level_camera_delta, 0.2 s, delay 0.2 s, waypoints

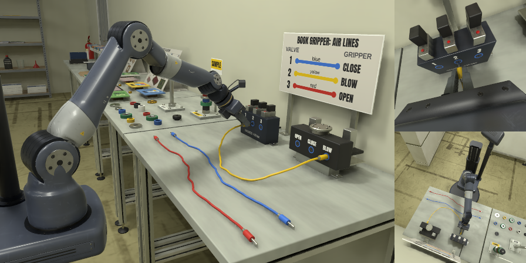R 182 342 1196, 63 72 30, 43 1 -90, 12. Base. Camera 411, 0 30 95, 100 0 0

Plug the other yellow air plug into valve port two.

R502499501500499500488 B500500500
